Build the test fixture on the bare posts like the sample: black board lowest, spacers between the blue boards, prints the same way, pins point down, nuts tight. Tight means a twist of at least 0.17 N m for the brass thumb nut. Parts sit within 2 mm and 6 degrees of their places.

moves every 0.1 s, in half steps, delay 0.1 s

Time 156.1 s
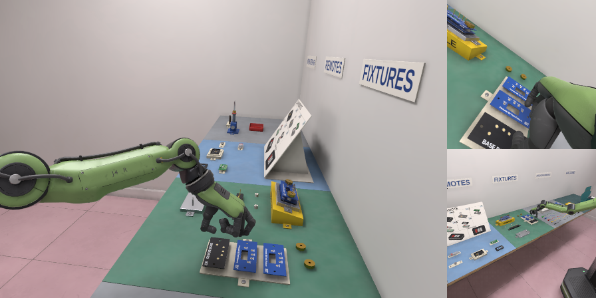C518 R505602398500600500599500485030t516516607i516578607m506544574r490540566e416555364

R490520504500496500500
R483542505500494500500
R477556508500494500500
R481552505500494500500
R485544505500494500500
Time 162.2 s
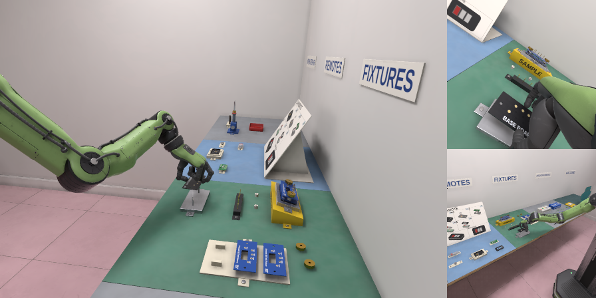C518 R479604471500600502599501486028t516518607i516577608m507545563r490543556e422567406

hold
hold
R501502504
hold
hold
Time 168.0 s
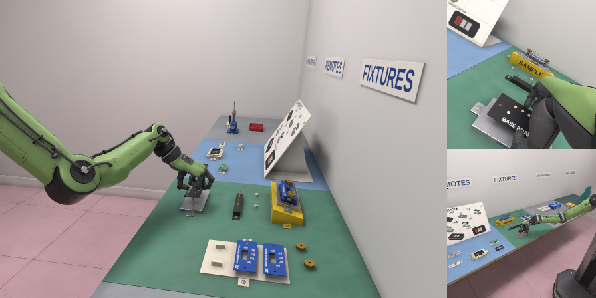C518 R481609468508599512599493490028t516517607i516576607m507545563r490543556e421569397

R500500500
hold
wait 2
R500500498
hold
hold
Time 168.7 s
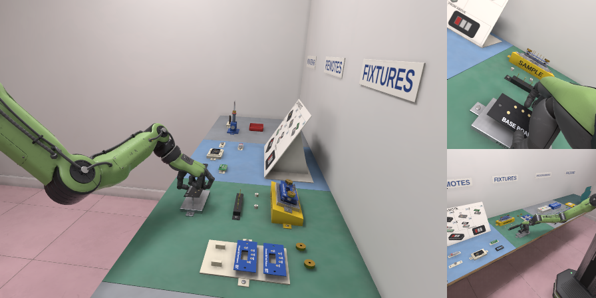C518 R481609468508599512599493490028t516517607i516576607m507545563r490543556e421569397

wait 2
R500500500498498500500
R500500500496498501500
R500500500496500503500
R500502502496500503500
R500504502
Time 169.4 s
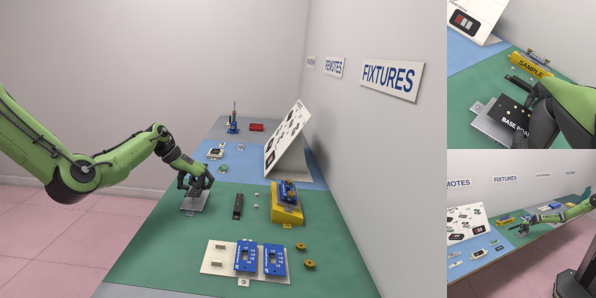C518 R481609468507599510599494490028t516517607i516576607m507545563r490543556e421569398

R500508500
R500510500
hold
R498502500500500500500
hold
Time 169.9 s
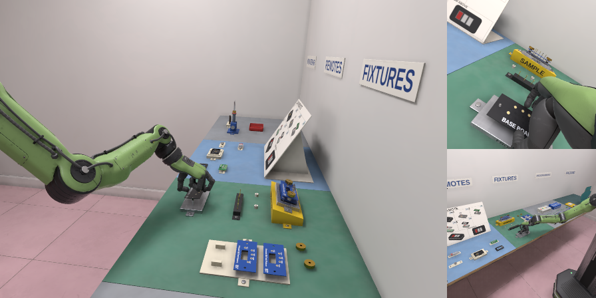C518 R481611468506599510599495491028t516517607i516576607m507545563r490543556e420570398

hold
R500504500502500500500
R500510500506500499500
R498512500
R500512498
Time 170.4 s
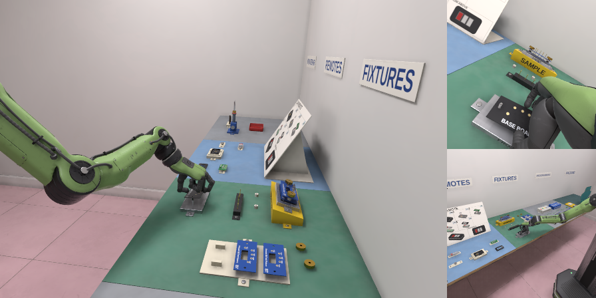C518 R481612468507599512599494491028t516517607i516576607m507545563r490543556e420570397

hold
hold
hold
Rt499505499i501494499
Rt499504499i500496499
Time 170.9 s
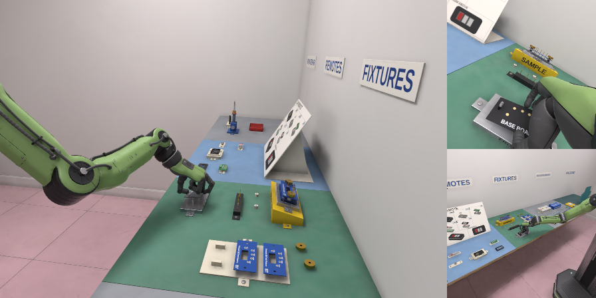C518 R481613469507599512599494491028t516517607i517576607m507545563r490543556e420570397

Rt500501500i500498500
Rt500499500i500501500
Rt500498501i500502501
hold
hold
hold
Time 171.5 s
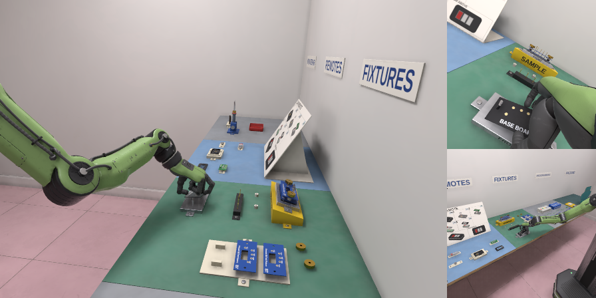C518 R481613468507599512599495491031t516515608i516578607m507545563r490543556e420570397

Ri500500499
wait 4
R500498502
Rm500499503r500499502
Rt500500499m500499507r500498506
Rm500498507r500497507
Rm500499507r500498506
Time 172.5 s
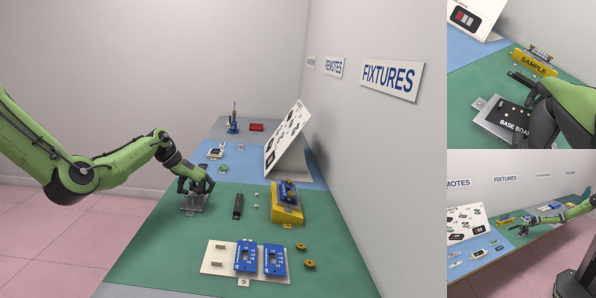C518 R481613468507599512599495491030t516516607i516578607m507544567r490542559e420570397

R498498500m499500505r500499505
R498488500500504500500
R500478500500508502500m500501502
R500476502500508502500
R500480502500506500500
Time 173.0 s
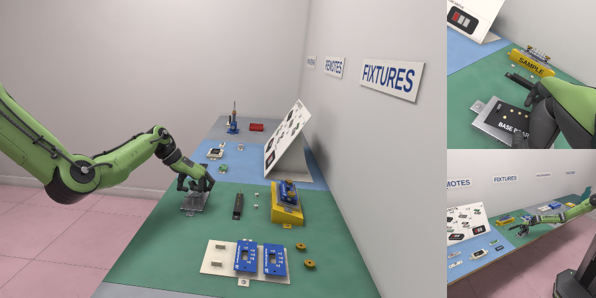C518 R481610468506599512599495487030t516516607i516578607m506544574r490540566e420569398

R500488502500504500500
R500494500
hold
hold
R498502490496506503500t500503500i500496501
R496502478495512505500t501512500i501488501
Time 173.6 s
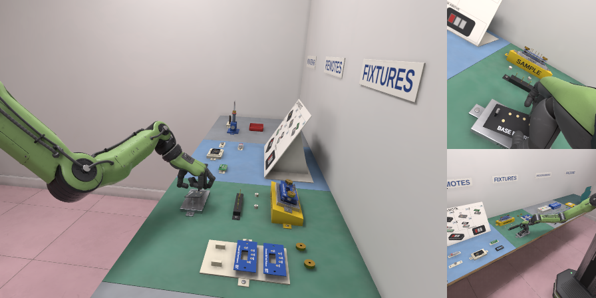C518 R481608468506599512599496485030t516516607i516578607m507544574r490540566e421569399

R497500474493516505500t501512499
R497500472493516505500t500502499i500499499
R497500472491516506500t500501498i500499498m500500498r500500498
R495500472491516506500t500499500i500497500m499500500r500500501
R497502474493516505500i501496501m500500501r500500501
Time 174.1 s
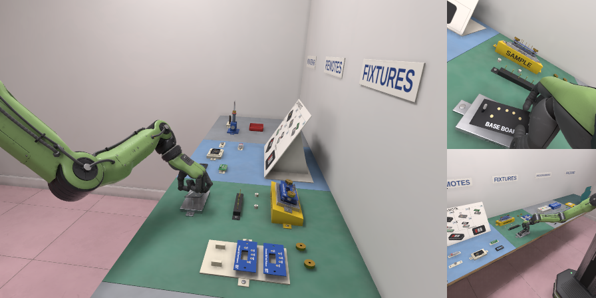C518 R480609461502600504596499472017t516524606i517570607m506544573r490540565e422568399

R498506476493512505500t501503501i500497501
R497512484494504503500t500502499i500499499m501500500r500500499
R499518492498496500500t501502500i500499500m499500500r500500499
R499522496500494500500i500498500
R499526496498494502500t500503500i500496500m500500497r500501498
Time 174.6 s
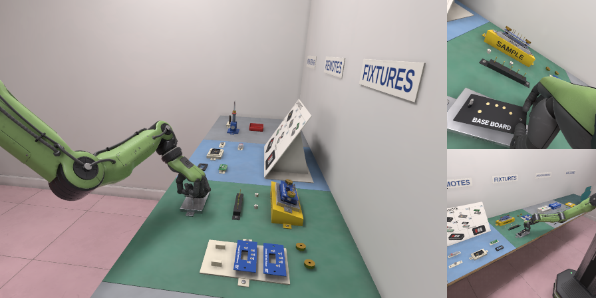C518 R479610458501600501594499467012t517527605i518565606m506544574r490540565e422568399

R499530496498494502500i500496500r500500497
R499534496t500503500m501500497r500500497
R499538494498496502500m500500497r500500497
R499540494498496502500t500500502i499502503m500500497r500500497
R501544492496494503500i499504504m500500497
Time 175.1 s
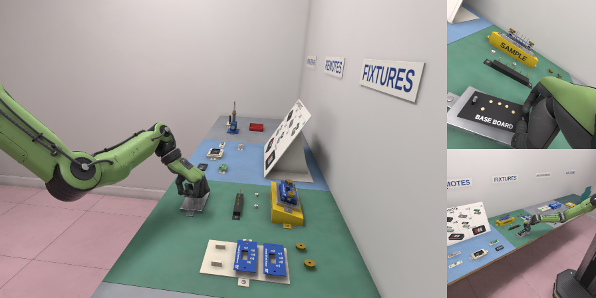C518 R479611458502600501596499471005t517531603i519560603m507544570r490540561e421569398

R503548491497496505500t500498503r500501498
R503548491t500497503r500501500
R503548491i499504505m500500502r500500502
R502548489497500505500t500496504i499505505m500500503
Rr500500503
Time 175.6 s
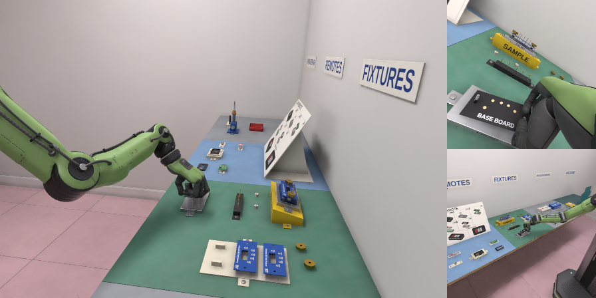C518 R479611459502600501596498473004t517532601i519559602m507544568r490541560e421569398

R502546487t500497504i499505505m500500502r500500502
R502540486495508507500t500496504m500500502r500500502
R503532483495514507500i498507506m500500502r500499502
R503524481495516507500t499495504i498507505m500500502r500499503
R502518479495516505500t500495505i498509506m500500502
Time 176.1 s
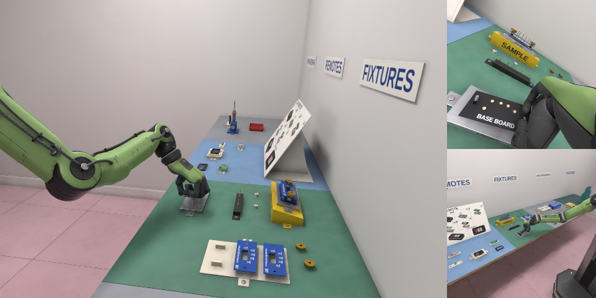C518 R479611458500600500595500469005t517531601i519559602m507543572r490540564e421568400

R503518481497512505500t500494505i498510507m499500502
Rt499494505i497512507
Rt498495504i497513507
R498522488t497495504i497514507
Rt496494504i497513507
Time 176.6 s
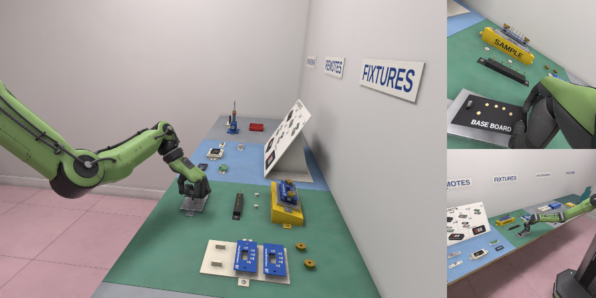C518 R480610457499600500593501463010t520528604i518563605m506543574r490540566e422568401

Rt495494504i497511506
R496524490t496497502i499502502
R496520490t497501500i500498500m500500498r500501498
R496514490496504503500t498502499i500496499m501500497r500500497
hold
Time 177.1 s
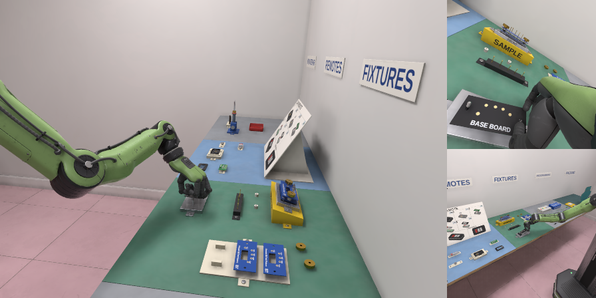C518 R480610457499600499592501462011t519528605i518566606m506543572r490540564e422568401

Rt499502500m500500497r500500497
Rt499501501i500500501m500500497r500500497
Rt499498502i499502502m500500497
R498510498500500500500t500499502i500500502r500501498
R496508503500494500500
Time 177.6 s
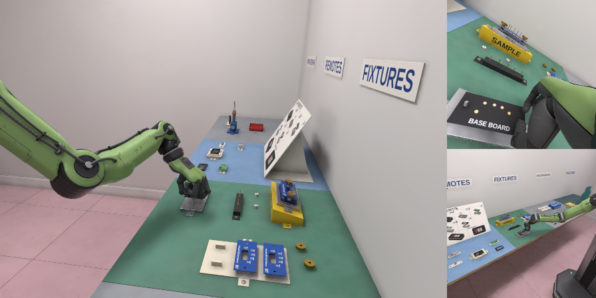C518 R480610456498600499592501461007t518531604i518563605m507543568r490540560e422568400

R497508505502490498500i500501502r500501500
R497516505502488498500m500500501r500500501
R496526503502490500500m500500502r500500502
R498532498500492502500r500500502
R499536496498494502500t500497502i499502502m500500502r500500502
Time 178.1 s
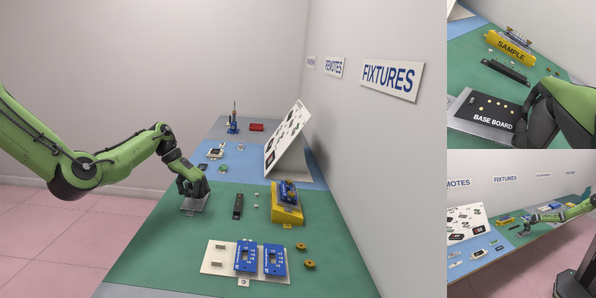C518 R479610458501600501595499469005t517532603i518562605m507543569r490541562e421568399

R499540496498494502500m500500502
R499544494498494502500m500500502r500499502
R499548494499494504500
R501554492497496505500t501499504i500501504m500501500r500500499
R502556489t501500503i500499503m500500497r500500497
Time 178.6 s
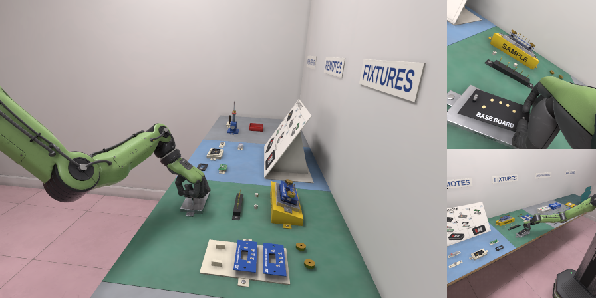C518 R479611458502600501596498473005t516532601i519562603m507543571r490540564e421569398

R502556487
R502556487t501498505i499502505m500500497r500500497
R500554488497500507500t501497506m500500497
R498554490497498507500t500496506i498504506m500501498r500501498
R498554490497496507500t500495506m500501500r500501500
R496554490m500500502r500500502
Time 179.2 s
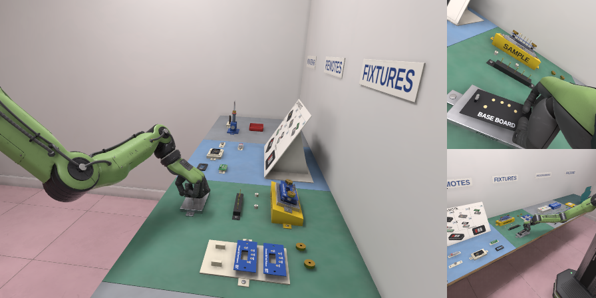C518 R479612459502600501597498475002t517535600i519560601m507544567r490541559e421569398

R497554492497498507500t500494506i499504506m500500503r500500503
R498554490497500507500m500499503
R500554488497502507500m500500503r500500502
Rt500495507
Rt500495506i499503506m500500499r500499500
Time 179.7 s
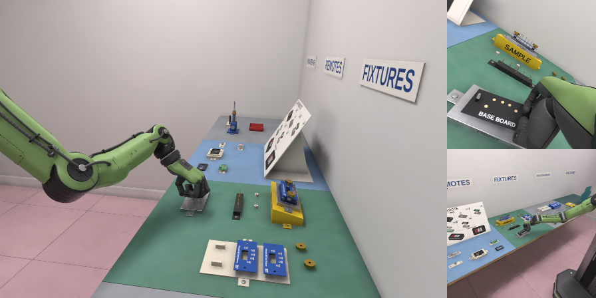C518 R479612459502600502597498475001t517535599i519560601m507543571r490541562e421569398

Rr500500499
Rm500500498r500500498
R500550488497502507500t500495505i499502504
R500532488497508507500t500494506i499503505m500500501r500500501
R500512488497516507500t500493506i499505505m500500502r500500503
R500496488497518505500t500492506i498506505m499500505r500499505
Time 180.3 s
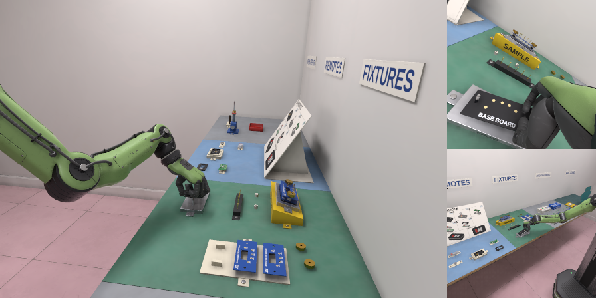C518 R479611459501600501595500470002t517534601i519560602m507543570r490541562e421569399

R498484488498516502500t500491506i498508506
R497486492t500492504i498508505m500500502r500500502
R500492498t500496502i499505503m500500501
R500498502t500499500i500501500
R500500502t500501499i500499499
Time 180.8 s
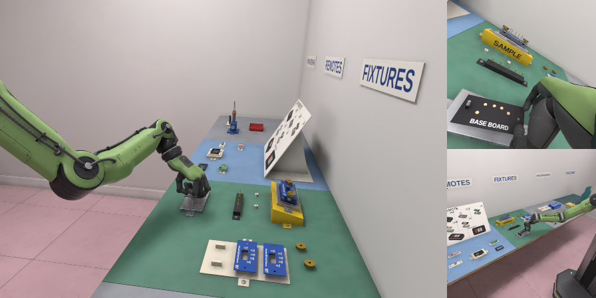C518 R479609457500600500593500463016t517525607i517569609m506543574r490540566e422568400

Rt500504499i501497499
R500510500500496500500t500503499m500500499r500500499
R500518502500492500500t500502500i500498500m500501500r500499500
R500522502500492500500m500501500r500500499
R498524500500494500500t500502499i500497499m500500498r500500498
